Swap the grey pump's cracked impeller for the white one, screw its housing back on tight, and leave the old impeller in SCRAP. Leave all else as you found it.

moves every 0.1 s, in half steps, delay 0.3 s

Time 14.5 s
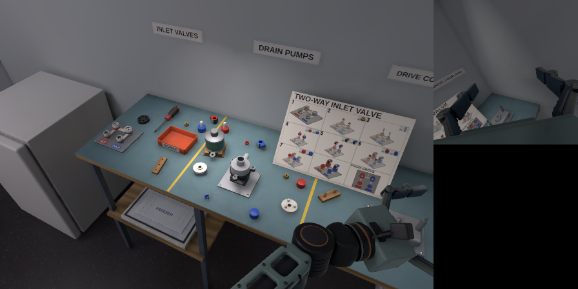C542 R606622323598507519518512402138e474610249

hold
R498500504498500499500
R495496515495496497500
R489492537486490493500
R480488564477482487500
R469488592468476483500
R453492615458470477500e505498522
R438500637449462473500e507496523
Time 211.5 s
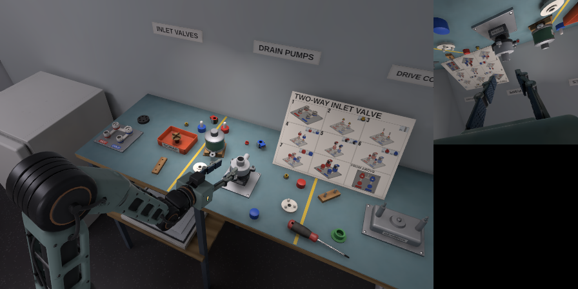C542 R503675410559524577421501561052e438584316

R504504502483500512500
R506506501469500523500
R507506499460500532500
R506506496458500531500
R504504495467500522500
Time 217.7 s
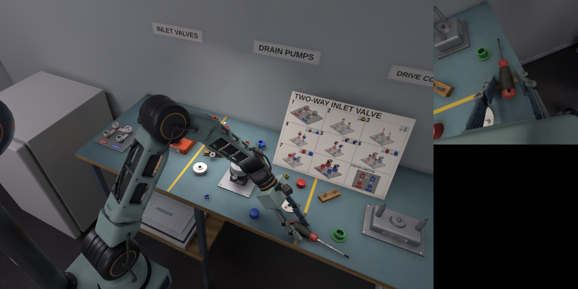C542 R564712377558571459442500419052e468600379

R500500500500500500460
R500500500500500500460
R500500500500500500467
hold
hold
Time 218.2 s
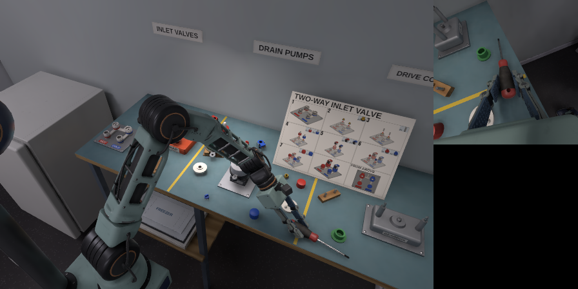C542 R564712377558571459442500419033e468600379

hold
R500468500
R499436502502502501500
R490416515513506506500
R483412532523514511500
R470408552538522518500
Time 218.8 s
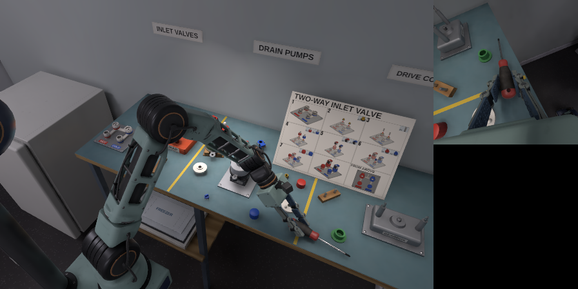C542 R564707378558571459442500419032e467599378

R459412567550528524500
R455416576555530529500
R454420578557530530500
R455418580559532529500
R455420576558532528500
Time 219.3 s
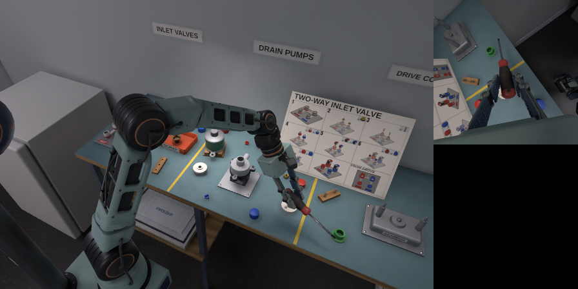C542 R556684389539589476427514433032e460590363

R454418578559532531500
R451420578559532531500
R452420577559532529500
R453422575558532528500
R453424575557532530500
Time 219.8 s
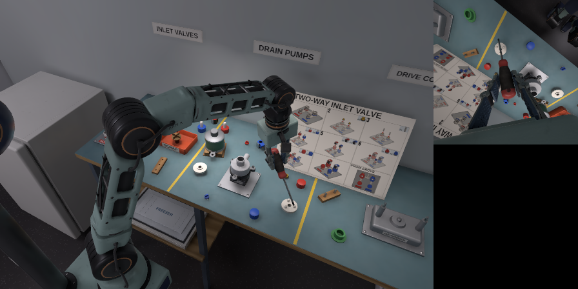C542 R544663410513597520407519468032e458587355

R454436571553528528500
R470480548536520517500
R487522523518510509500
R497528507
hold
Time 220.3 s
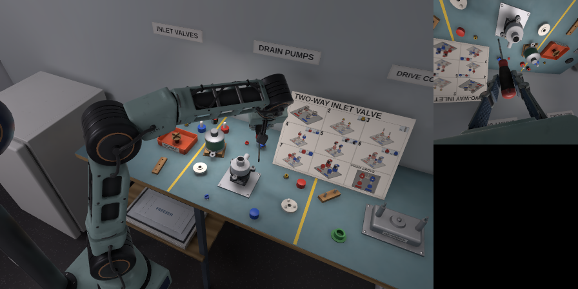C542 R531644429503578563400504500032e451584348

hold
hold
R501516503
R498530504
R498534504
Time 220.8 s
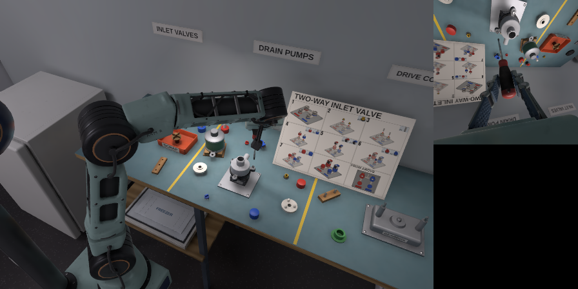C542 R530648431503575566400502503032e450583348

R499528502
R499518502
hold
hold
hold
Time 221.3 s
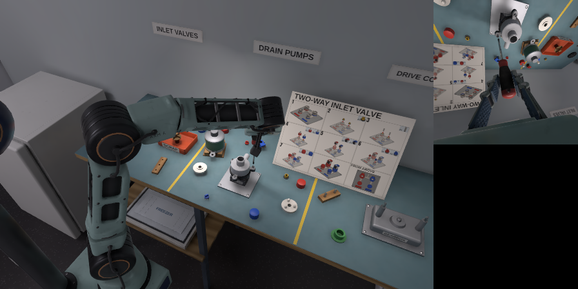C542 R530655432503575566400502503032e451584348

hold
R500502496
R499504493
R500504496502500501500
R500504500
R499506502
R498506504
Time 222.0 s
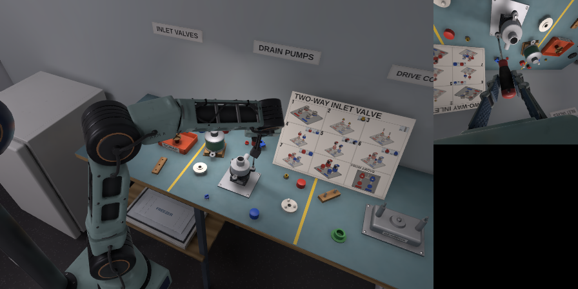C542 R530656431503575566400502503032e451584348

R499506502
R500508500
hold
hold
hold
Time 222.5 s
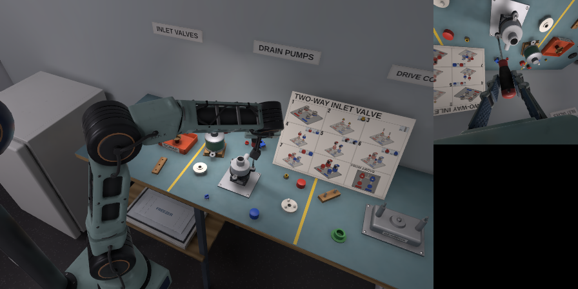C542 R530657431503575567400502503032e451584348

R499504502493500501500
R499504502484500501500
R499504502474500503500
R500504500467500504500
R499502502463500502500
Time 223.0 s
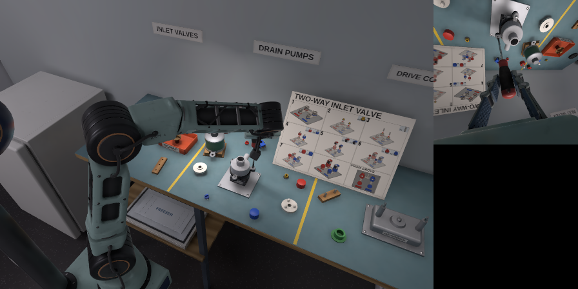C542 R530658431503575566400502503032e451584349

R499502502463500502500
R498504499463500502500
R498504499463502502500
R497504501463502502500
R499504502463502502500
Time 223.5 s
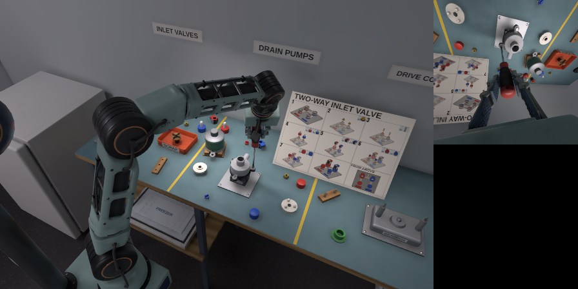C542 R530657432503590543400502502033e455586355

R500504500463500502500
R498504499465500503500
R497504501470500503500
R498504499477502502500
R499506497486502502500
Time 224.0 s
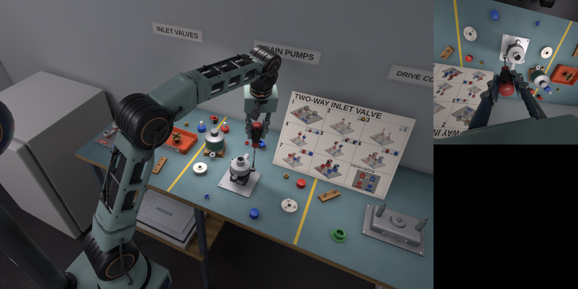C542 R530657433503599514400502502032e462591366

R500506496493500501500
hold
hold
R501506498499522502500
R501506498502548501500
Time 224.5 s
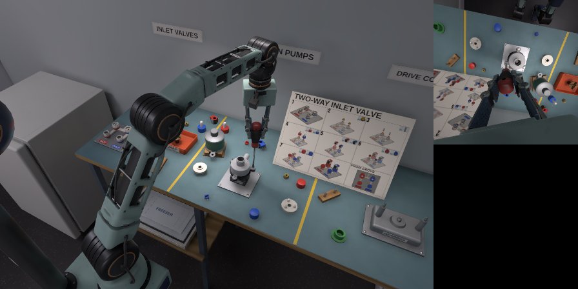C542 R530657434502600499400502503031e466596374

R498506499502574501500
R497506501500596500500
R498506504499606502500
R498506504499608502500
R499506502500608500500
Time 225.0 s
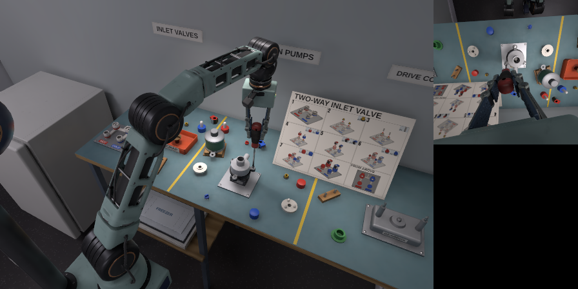C542 R530657433501600500406501534031e465596374

R499506502500608500500
R501506503499608502500
R501506503499608502500
R501506503500606500500
R501506503500606500500
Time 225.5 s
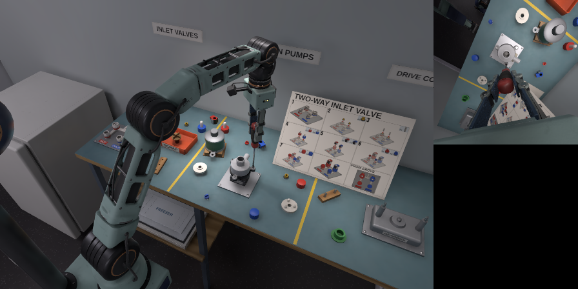C542 R529657434501600499476501597031e463597378

R501506503499608502500
R501506503499610502500
R501506503500606500500
R502506501500610500500
R502506501500608500500
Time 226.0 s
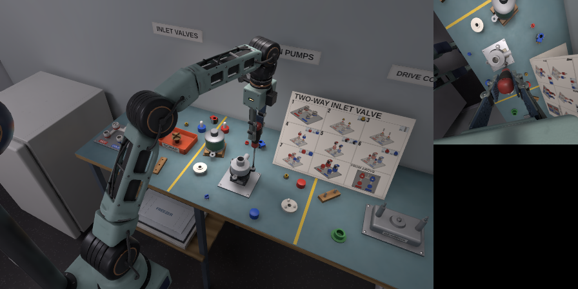C542 R530657434500600500569500572031e461598381

R502506501499610502500
R502506501499606502500
R502506501500604500500
R500506500500586500500
R500506500500564500500
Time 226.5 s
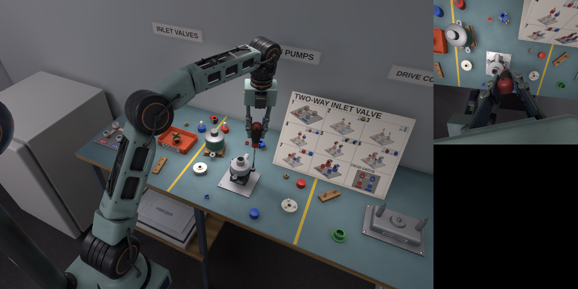C542 R530657434500600501598500482031e459599384

R502506501499534502500
hold
hold
hold
R500496500
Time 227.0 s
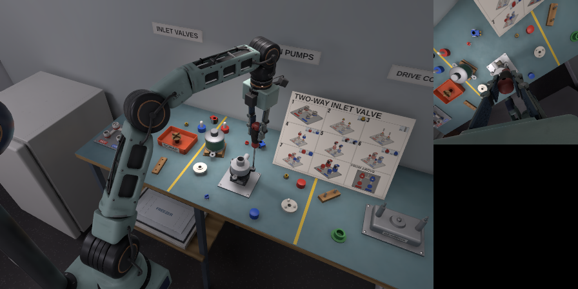C542 R531657434501600501566500425031e457600387

R500488500500498500500
R500486500500478500500
R498492499502452501500
R499498502502422501500
R499500502500400500500
R499500502500390500500
